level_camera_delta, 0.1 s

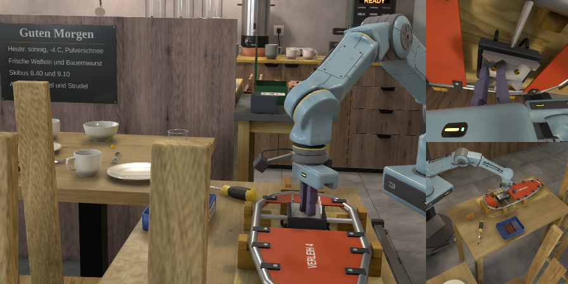R 185 370 1137, -1 100 0, -34 0 94, 14. Base. Camera 445, 0 21 98, 100 -2 0

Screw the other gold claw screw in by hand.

R500500500500501500500 B500500500
